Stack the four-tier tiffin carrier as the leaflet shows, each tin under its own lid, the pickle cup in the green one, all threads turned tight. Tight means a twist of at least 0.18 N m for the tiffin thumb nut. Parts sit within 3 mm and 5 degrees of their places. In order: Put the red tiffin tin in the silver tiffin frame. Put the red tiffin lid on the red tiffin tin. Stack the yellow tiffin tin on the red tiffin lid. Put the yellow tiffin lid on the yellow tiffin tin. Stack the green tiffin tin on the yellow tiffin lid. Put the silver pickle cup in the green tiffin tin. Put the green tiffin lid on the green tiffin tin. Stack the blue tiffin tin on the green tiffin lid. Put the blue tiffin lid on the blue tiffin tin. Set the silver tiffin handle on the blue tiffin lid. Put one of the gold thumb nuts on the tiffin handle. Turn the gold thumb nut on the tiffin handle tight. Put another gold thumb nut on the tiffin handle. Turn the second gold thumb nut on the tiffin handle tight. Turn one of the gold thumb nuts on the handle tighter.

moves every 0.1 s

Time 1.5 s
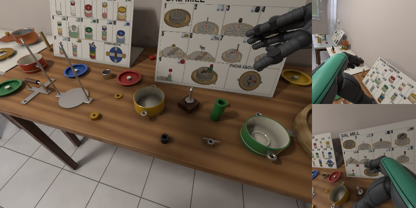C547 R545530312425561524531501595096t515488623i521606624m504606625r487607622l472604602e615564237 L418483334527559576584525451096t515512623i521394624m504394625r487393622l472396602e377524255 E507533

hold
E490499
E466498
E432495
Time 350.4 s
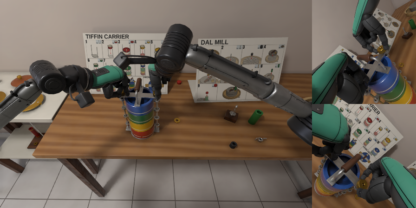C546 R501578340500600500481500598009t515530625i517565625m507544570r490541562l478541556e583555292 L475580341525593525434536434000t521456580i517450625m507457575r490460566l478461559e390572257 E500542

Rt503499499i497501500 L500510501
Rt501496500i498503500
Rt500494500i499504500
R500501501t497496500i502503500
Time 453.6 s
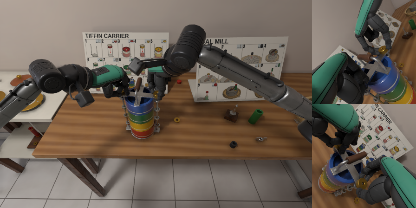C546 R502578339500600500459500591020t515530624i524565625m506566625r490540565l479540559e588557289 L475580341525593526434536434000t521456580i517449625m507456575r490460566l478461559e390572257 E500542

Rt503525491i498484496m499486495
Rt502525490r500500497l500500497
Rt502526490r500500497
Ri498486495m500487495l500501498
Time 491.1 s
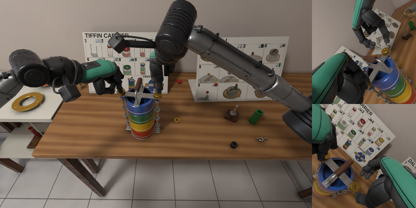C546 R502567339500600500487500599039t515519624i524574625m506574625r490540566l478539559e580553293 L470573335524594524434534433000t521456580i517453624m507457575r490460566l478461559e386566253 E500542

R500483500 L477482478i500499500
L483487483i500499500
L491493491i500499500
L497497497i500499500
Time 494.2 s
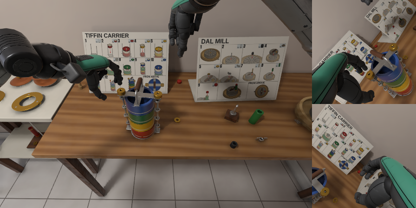C546 R517539344498599512486488598039t515519624i524574625m506574625r490540566l478539560e591540291 L466570334513598515453519414047t515483625i524422626m506420625r490460566l479461559e388564260 E500542

R547478515512499502500 L508504512493484505500t500498500i500504500m500505500
R548484516513499502500 L508505512492484505500t500501500i500501500m500501500
R550489516513499502500 L508504512493485504500t500496499i500504499m500501499r500500499
R551495517512499502500 L508503511494487504500t500497500i500501500m500501500
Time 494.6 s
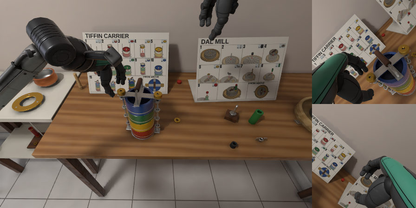C546 R538532352495595531485469594039t515519624i524574625m506574625r490540566l478539560e606542280 L469572339504600506474507404041t515482624i524427625m506425625r490460566l479461559e398566272 E500542

R551500517512499502500 L506503508495490503500t500497500i500502500m500502500
R551506517512499502500 L504502505496493502500t500500501i500499500m500500501
R550509516511500502500 L502501503498495501500m500501500
R547511515511500502500
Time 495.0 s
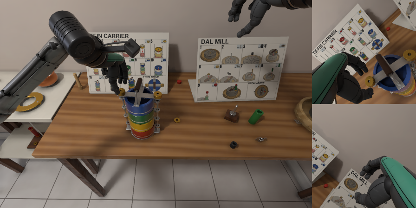C546 R560533359492588546485453587040t515519624i524574625m506574625r490540566l478539560e618545262 L471573342501600500486500401038t515480625i524427625m506426625r490460566l479461559e403565278 E500542

R541511513510499502500
R532509510507499501500 Lt500500499
R521506507505500501500
R509503504
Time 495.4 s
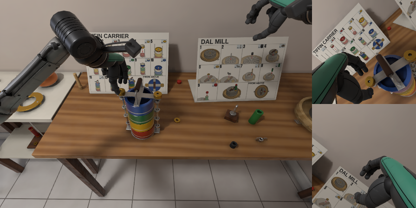C546 R574537364490582556485443581040t515519624i524574625m506574625r490540566l478539560e624543251 L471573342500600500486500401038t515480624i524427625m506427625r490460566l479461559e403565278 E500542

hold
hold
hold
L500506500
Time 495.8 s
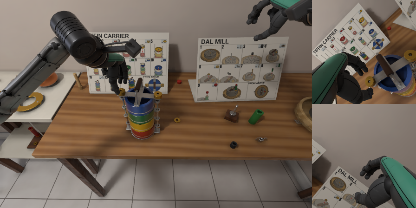C546 R574537365490582556486443581040t515519624i524574625m506574625r490540566l478539560e624543250 L471573342500600500486500401038t515480624i524427625m506427625r490460566l479461559e404565278 E500542

L499512500t500495500i500502500m500502500r500500499l500499499
L499514500t500499500i500501500m500501500r500500501l500499500
L500511500t500498500i500501500m500501500r500500501
L500507500t500501500l500500501
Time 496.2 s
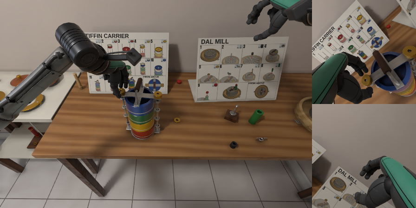C546 R574537365490582556486443581040t515519624i524574625m506574625r490540566l478539560e624543251 L471578342500600500486500401035t515478624i524428625m506428625r490460566l479460559e403567276 E500542

hold
hold
hold
Rt504502501i500504500m500501501
Rt528515499i502523499m500513503r500499504l501500501
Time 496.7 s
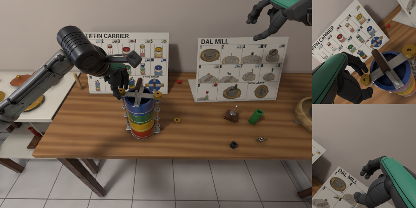C546 R574537365490582556486443581040t516520624i524575625m506574625r490540566l478539560e624543251 L471579342500600500486500401035t515478624i524428625m506429625r490460566l478461560e402568275 E500542

Rt548536486i502545491m500538501r498508534l500500514
Rt546555469i502552480m499556491r494550554l493523541
Rt519562457i501542475m498556479r492594531l481565535
Rt492550464i501522483m498533482r494593494l479577510
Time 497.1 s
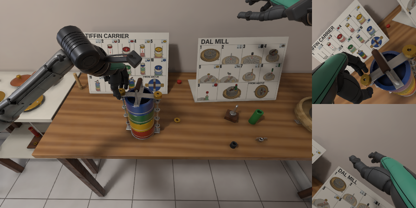C546 R574537365490582556486443581039t571585588i526637604m505640614r483612619l466583605e624543251 L471579342500600500486500401035t515478624i524428625m506429625r490460566l478461560e403568275 E500542

Rt486528479i500511490m499514490l488554487
Rt491508495i499500500m500502498r500517486l499516491
Rt498493506i493478518m499478513r501494504l501503497
Rt494478513i490446529m499431514r502456521l503480511
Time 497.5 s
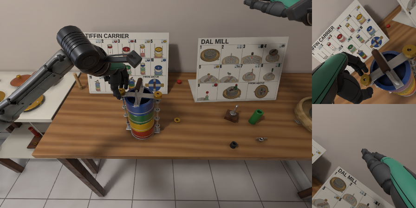C546 R574537365490582556486443581017t558597581i522628612m504631619r483636605l460615592e624543251 L471579342500600500486500401035t515478624i524428625m506429625r490460566l478461560e403568276 E500542

Rt483465511i493420521m501406479r506412504l510445508
Rt470457500i498431506m503428453r507414464l516427479
Rt473465493i501461497m502470457r505448450l512449458
Rt482478493i501487497m501495481l509482463
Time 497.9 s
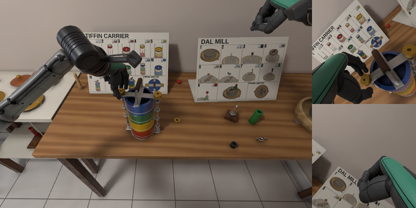C546 R574537365490582556486443581000t529550584i517551626m506544578r490540575l476539568e624543251 L471579342500600500486500401035t515478624i524428625m506429625r490460566l478461560e402568276 E500542

Rm500499494
Rt496498498i500496499m500500497r500500494
R496501498t498499499r500501496l500500499
R490505496499499500500
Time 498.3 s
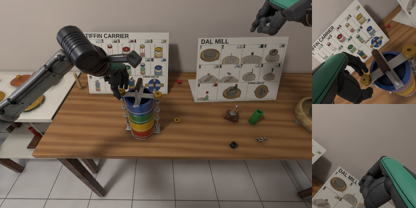C546 R573538364490582556486443581000t522545581i517548625m506544574r490540567l477539560e624543250 L471579342500600500486500401035t515478624i524428625m506429625r490460566l478461560e402568276 E500542

R479510493498497499500
R467514490497495499500
R460518487496495499500
R457520486496494498500
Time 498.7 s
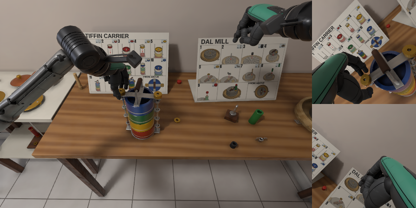C546 R559545360488585551479447582000t521544581i517548624m506544574r490540566l477539560e622546254 L471579342500600500486500401035t515478624i524428625m506429625r490460566l478461560e403568276 E500542

R455520485496494498500
R455520485496494499500
R455520485496494499500
R456520485496494499500
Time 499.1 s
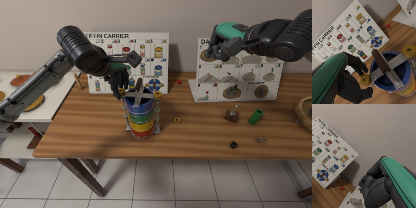C546 R540554353485588545471452583000t521544581i517548624m506544574r490540566l477539560e617553261 L471579342500600500486500401035t515478624i524428625m506429625r490460566l478461560e403568276 E500542

R456519485496494499500
R455519485496494498500
R455520486496494498500
R456520486496494499500e478513520
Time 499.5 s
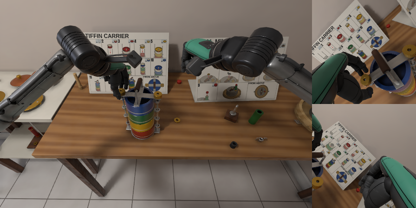C546 R523561348484591539464458583000t521544581i517548624m506544574r490540566l477539560e608560269 L471579342500600500486500401035t515478624i524428625m506429625r490460566l478461560e403567276 E500542

R456520485496495499500e477512519
R456520485496495498500
R460517487496495499500
R466515489497495499500
